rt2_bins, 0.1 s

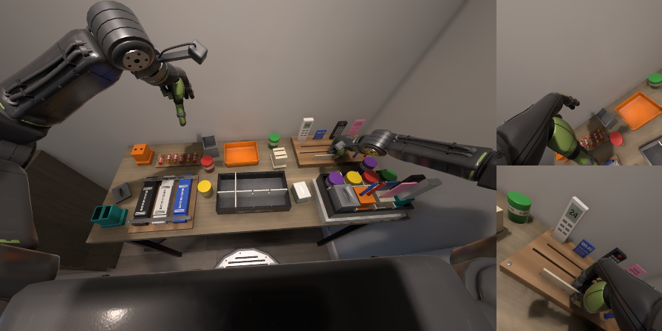R 511 -400 53, 1 0 -100, 100 1 1, 0, tips 15 38 124, 24 53 126, 6 53 125, -10 40 65, -21 39 59. L 502 146 327, 0 0 -100, -100 0 0, 96, tips 15 12 123, 23 -106 124, 6 -106 125, -10 -40 67, -21 -39 59. Base. Head -3 56. Camera 95 -6 620, 56 -3 -83, -6 -100 0

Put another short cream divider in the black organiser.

0 128 128 130 128 128 128 255 128 130 127 128 127 127 128 127 128 128 128 128 128 128 128 128 128 128 128 128 128 0 128 128 128 128 128 128 128 128 128 128 128 128 128 128 128 128 128 128 128 128
